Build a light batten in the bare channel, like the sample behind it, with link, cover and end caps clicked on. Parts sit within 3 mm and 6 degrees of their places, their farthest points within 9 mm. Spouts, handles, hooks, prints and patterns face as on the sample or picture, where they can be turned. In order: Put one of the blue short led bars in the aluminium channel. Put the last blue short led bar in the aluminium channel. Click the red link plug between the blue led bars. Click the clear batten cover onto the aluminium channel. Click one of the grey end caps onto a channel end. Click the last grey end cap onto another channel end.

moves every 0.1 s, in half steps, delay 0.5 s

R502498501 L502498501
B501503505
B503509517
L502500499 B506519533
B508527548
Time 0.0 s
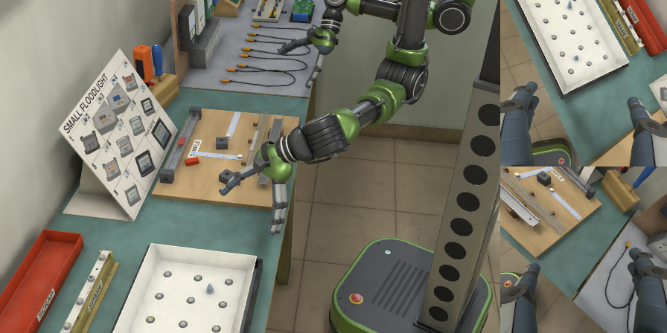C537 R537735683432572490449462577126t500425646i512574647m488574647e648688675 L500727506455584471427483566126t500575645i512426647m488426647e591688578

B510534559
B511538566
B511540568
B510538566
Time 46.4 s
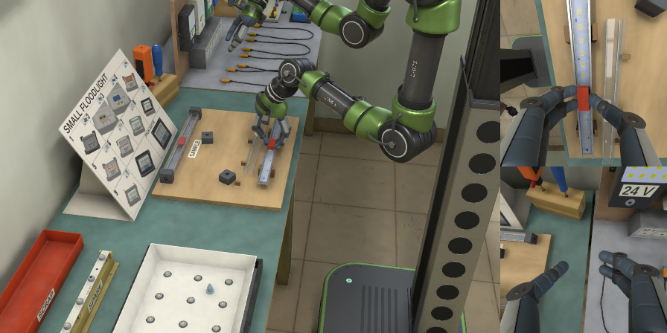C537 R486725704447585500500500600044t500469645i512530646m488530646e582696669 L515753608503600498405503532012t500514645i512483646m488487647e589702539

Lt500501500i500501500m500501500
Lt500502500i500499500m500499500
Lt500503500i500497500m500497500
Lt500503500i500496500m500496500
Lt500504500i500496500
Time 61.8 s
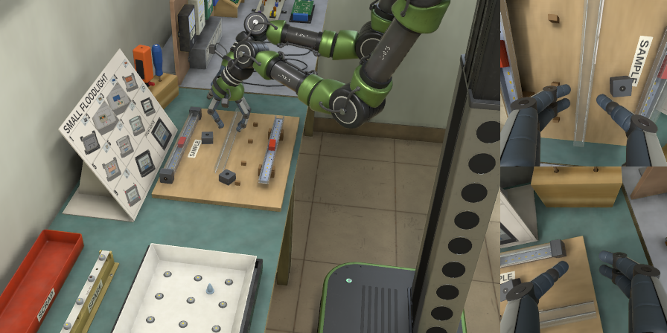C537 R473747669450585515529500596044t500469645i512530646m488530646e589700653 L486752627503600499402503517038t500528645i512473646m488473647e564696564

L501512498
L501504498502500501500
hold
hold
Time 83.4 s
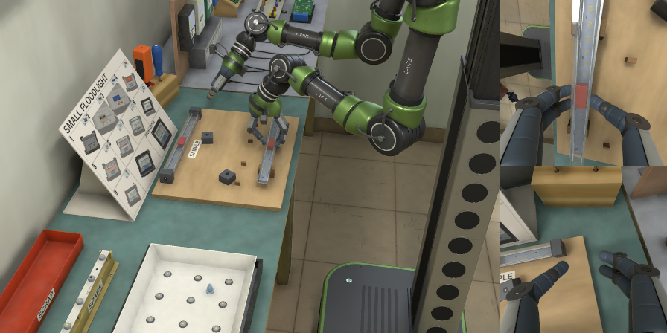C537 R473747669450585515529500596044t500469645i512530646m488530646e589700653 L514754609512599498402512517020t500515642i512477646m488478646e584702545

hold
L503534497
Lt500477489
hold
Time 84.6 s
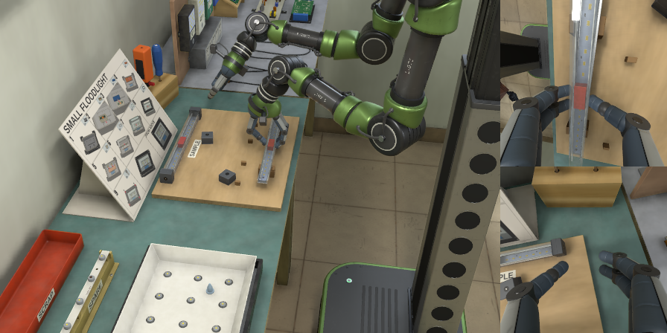C537 R474747669449585515529500596044t500469645i512530646m488530646e589700653 L514755610512599499402512517020t500513641i512476646m488477646e583702545

L500494497507494501500
Lt500474487m500527490
L501500498
hold
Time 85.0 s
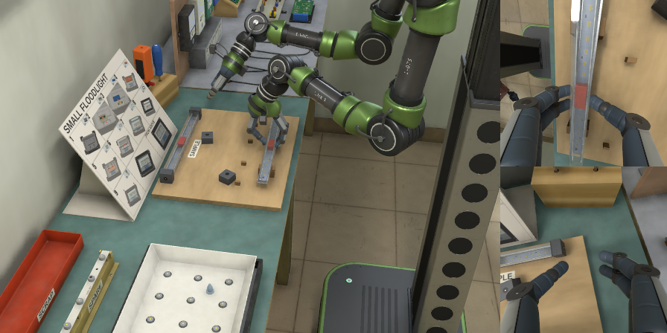C537 R473747669450585515529500596044t500469645i512530646m488530646e589701653 L514754609513599499402513516020t500515642i512477646m488477646e584702545

L501500498500502500500
hold
L500500500500504500500
hold
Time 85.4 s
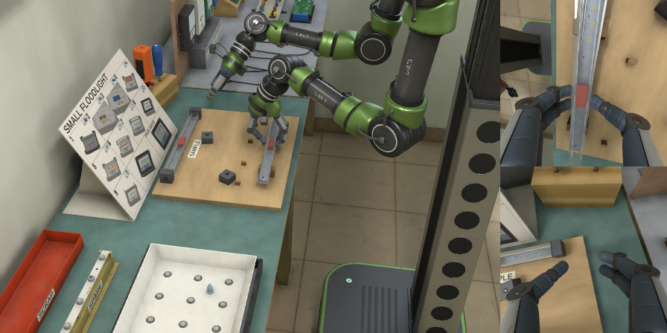C537 R473747669450585515529500596044t500469645i512530646m488530646e589700653 L514753609513599502402512514020t500515643i512478646m488478646e584702544

L500500500502504501500
L500500500502504501500
L501500498500504500500
L500498500500506500500
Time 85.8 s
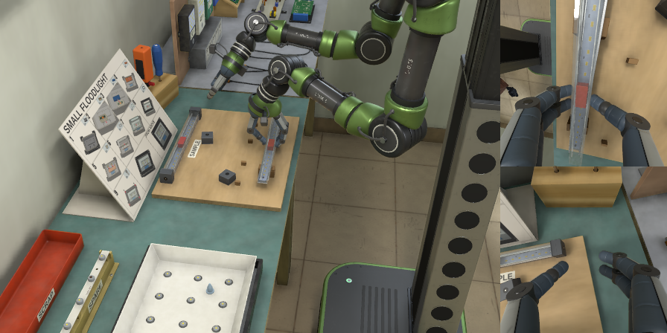C537 R473747669450585515529500596044t500469645i512530646m488530646e589700653 L514753609513599502402513515020t500515643i512478646m488478647e584702544

hold
hold
L498500499502504501500
L498500499502506501500
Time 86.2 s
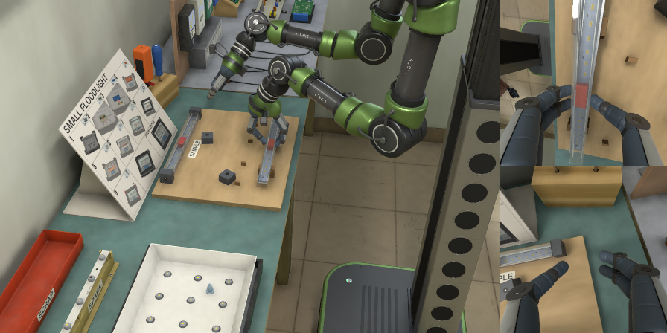C537 R473747669450585515529500596044t500469645i512530646m488530646e589700653 L514754609513599502402512517020t500515643i512478646m488478647e584702544

hold
L498498499500506500500
hold
hold
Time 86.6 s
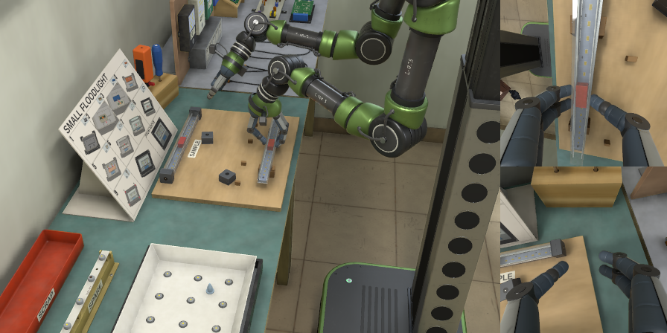C537 R473747669450585515529500596044t500469645i512530646m488530646e589700653 L514754609513599501403513519020t500515643i512478646m488478647e584702544

hold
L500500500502500501500
L500500500502496501500
L501500498500494503500
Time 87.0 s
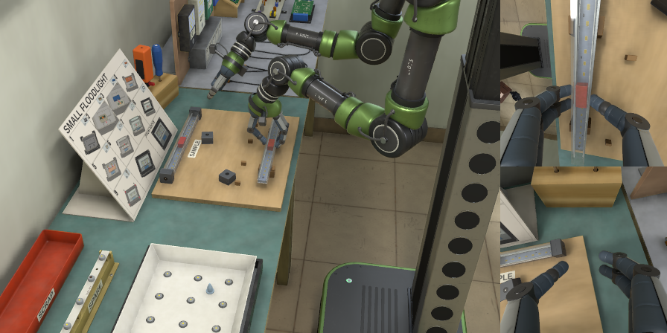C537 R473747669450585515529500596044t500469645i512530646m488530646e589700653 L514754609513599501403513521020t500515643i512477646m488478647e584702544

L498500499499494502500
L500502500
L500504500497498500500
L500504500496498502500
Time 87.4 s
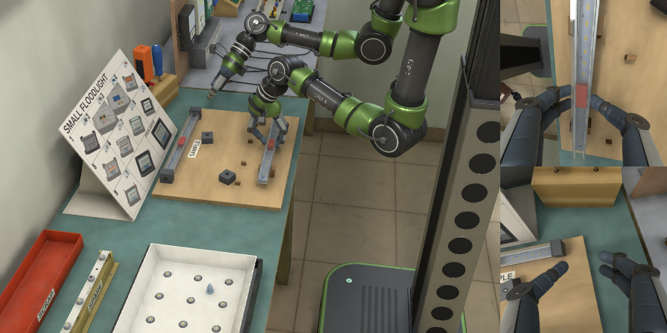C537 R473747669450585515529500596044t500469645i512530646m488530646e589700653 L514754609513599501403513521020t500515643i512477646m488478647e584702544

L500506500
L500512500496500502500
L500516500
L500524500
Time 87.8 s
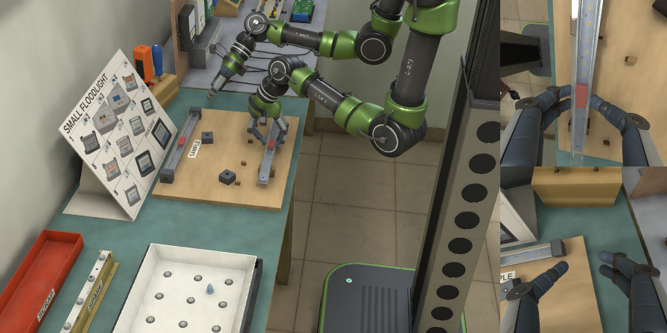C537 R473747669450585515529500596044t500469645i512530646m488530646e589700653 L514754609513599501402512518020t500515643i512477646m488478647e584702544

L501530498
L501534498
L501536498
hold
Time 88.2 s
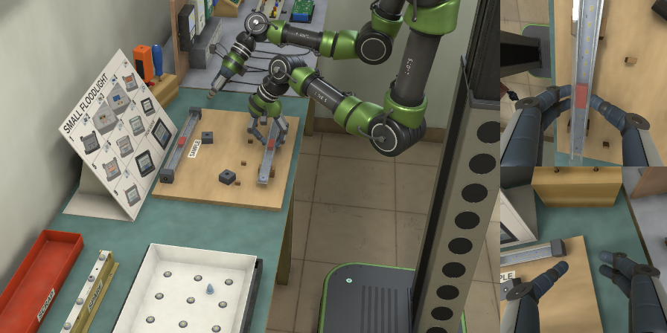C537 R473747669450585515529500596044t500469645i512530646m488530646e589700653 L514754609512599499402512517020t500515643i512477646m488478647e584702545

hold
hold
L503532497
L503528497
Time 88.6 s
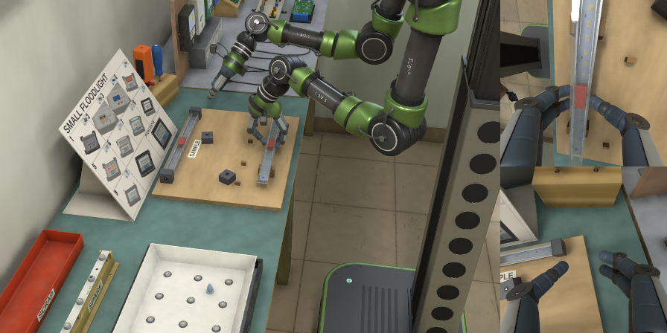C537 R474747669449585515529500596044t500469645i512530646m488530646e589700653 L514754609512599499402512517020t500514642i512476646m488477646e583702545

L503524497
L504518498
L504510498
L503506500
L501504498
L501502498
hold
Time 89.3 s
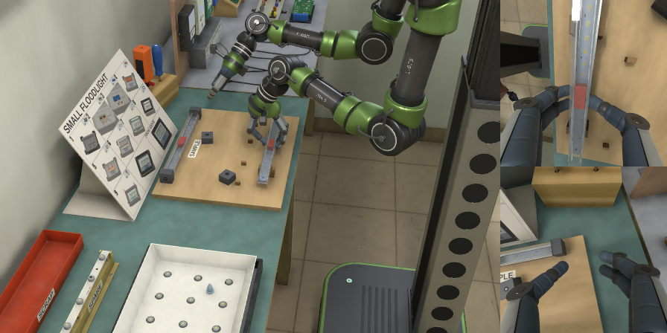C537 R474747669450585515529500596044t500469645i512530646m488530646e589700653 L514754609512599499402512517020t500513641i512476646m488477646e583702545

hold
hold
hold
L501502498
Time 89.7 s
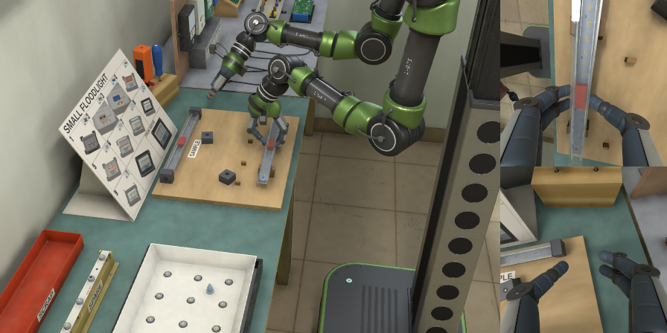C537 R473747669450585515529500596044t500469645i512530646m488530646e589700653 L514754609513599498402513517020t500514642i512477646m488477646e583702545

L501500498499502502500
L502500501497502500500
L502498501496502502500
L500496500496504502500
L500494500496504502500
L500494500497504500500
L500496500497504500500
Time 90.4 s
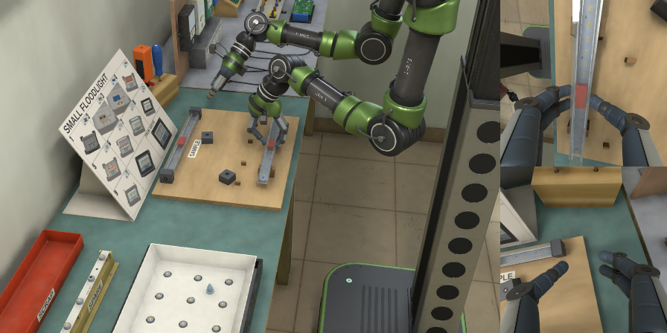C537 R473747669450585515529500596044t500469645i512530646m488530646e589700653 L514754609512599498402512517020t500515642i512477646m488478647e584702545

L500496500499506502500
L500498500499508502500
hold
L500498500500506500500
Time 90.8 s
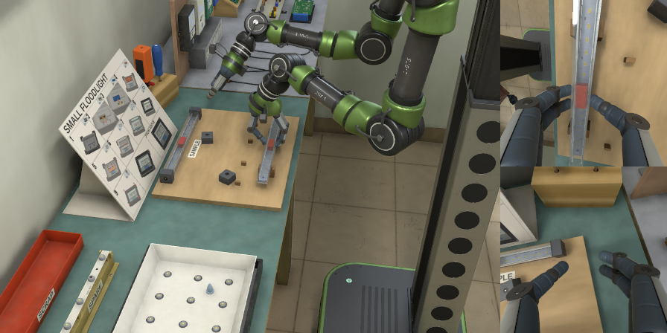C537 R473747669450585515529500596044t500469645i512530646m488530646e589700653 L514753609512599495403512518020t500515643i512477646m488478647e583702545

L500498500500506500500
hold
hold
L502498501500504503500
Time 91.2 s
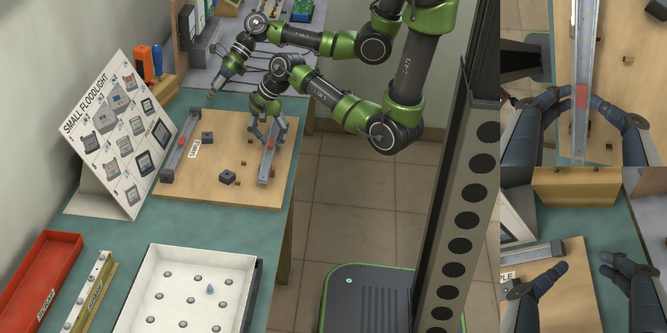C537 R473747669450585515529500596044t500469645i512530646m488530646e589700653 L514753609512599494403513521020t500515643i512477647m488478646e583702546

hold
hold
hold
L500498500500502500500
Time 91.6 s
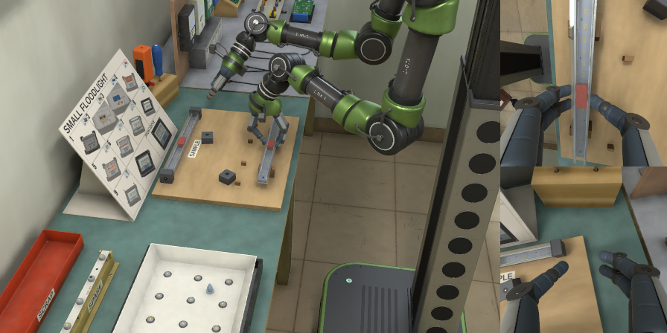C537 R473747669450585515529500596044t500469645i512530646m488530646e589700653 L514753609512599494403513523020t500515643i512477647m488478646e583702546

hold
L499498502
L499500502499502502500
hold
L500502500
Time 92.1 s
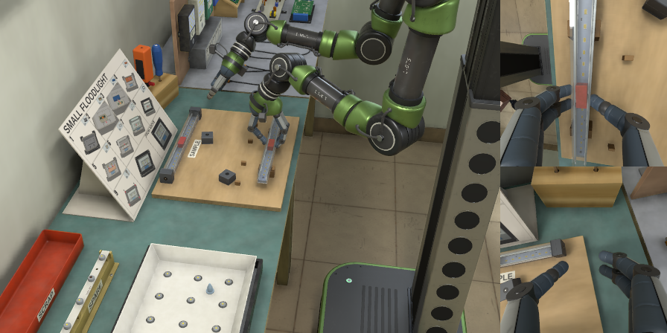C537 R473747669450585515529500596044t500469645i512530646m488530646e589700653 L514754609511599494403512523020t500515643i512477647m488479646e583702545

hold
L500504500500500500500t500474485m500525490
L498506499501500498500
L498508499503500500500
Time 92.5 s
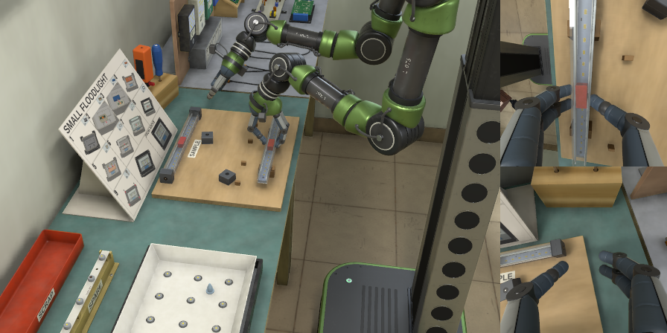C537 R473747669450585515529500596044t500469645i512530646m488530646e589700653 L514754609511599493403512523020t500515643i512477647m488478646e583702546

L498512499
L500514500
L501518498503502500500
L501524498
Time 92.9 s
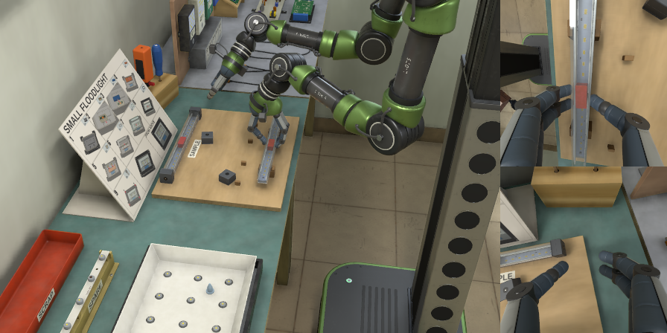C537 R473747669450585515529500596044t500469645i512530646m488530646e589700653 L514754609511599493403512522020t500515642i512477647m488478646e583702546

L501526498t500476488m500528489
L501528498
L501526498500500500500
hold
